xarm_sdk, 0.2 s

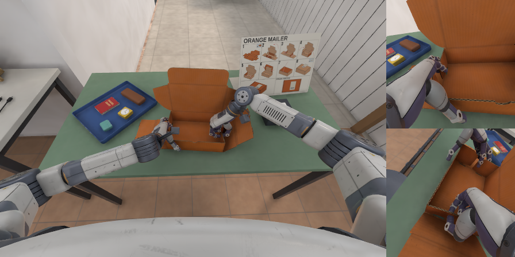R 496 -118 810, -22 -15 -96, 7 98 -17, 0, tips 17 35 106, 20 50 107, 6 47 64, -10 43 56, -22 42 50. L 494 82 821, 21 -44 -87, -95 -32 -7, 96, tips 16 21 118, 11 -103 122, 10 -137 110, -13 -115 116, -29 -112 96. Base. Head 0 55. Camera 121 1 1404, 58 0 -81, 0 -100 0
right.set_servo_cartesian([496.1, -117.8, 809.6, -170.0, -11.9, 174.1])
right.set_gripper_position(0)
right.move_thumb(16.5, 35.1, 105.9)
right.move_index(19.8, 49.6, 106.8)
right.move_middle(6.3, 47.1, 64.1)
right.move_ring(-10.1, 43.2, 56.1)
right.move_little(-21.8, 41.9, 50.4)
left.set_servo_cartesian([494.0, 82.0, 821.4, -175.4, -28.8, -73.6])
left.set_gripper_position(850)
left.move_thumb(15.7, 21.1, 118.2)
left.move_index(10.9, -103.3, 122.1)
left.move_middle(10.1, -136.7, 110.2)
left.move_ring(-12.7, -115.4, 116.1)
left.move_little(-28.6, -112.4, 96.5)
base.move(0.0, 0.0, 0.0)
head.move(0.2, 54.6)

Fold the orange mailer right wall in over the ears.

right.set_servo_cartesian([496.5, -117.8, 806.4, -169.8, -11.7, 173.9])
right.move_thumb(19.8, 52.0, 95.7)
right.move_index(21.7, 38.6, 99.2)
right.move_middle(6.3, 45.1, 63.1)
right.move_ring(-10.6, 42.6, 55.7)
right.move_little(-21.4, 41.5, 50.8)
left.set_servo_cartesian([493.1, 79.5, 819.8, -175.9, -28.9, -74.3])
left.set_gripper_position(849)
left.move_thumb(16.0, 21.4, 118.0)
left.move_index(12.9, -117.3, 117.1)
left.move_middle(11.1, -110.7, 121.2)
left.move_ring(-12.6, -115.8, 115.8)
left.move_little(-28.3, -112.1, 96.6)
base.move(0.0, 0.1, 0.0)
